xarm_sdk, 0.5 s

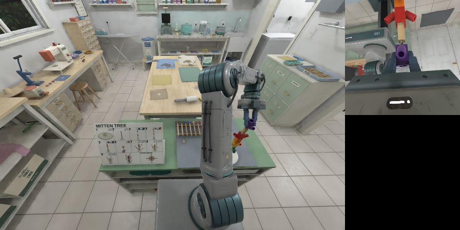R 370 -242 1159, -71 6 -71, -8 -100 0, 26. Base. Camera 4 149 1604, 69 -1 -72, -1 -100 0
arm.set_servo_cartesian([369.5, -242.0, 1158.5, 179.7, 45.0, -4.9])
arm.set_gripper_position(198)
base.move(0.0, 0.0, 0.0)

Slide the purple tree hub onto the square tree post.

arm.set_servo_cartesian([370.6, -243.4, 1146.2, 179.7, 44.9, -4.9])
arm.set_gripper_position(0)
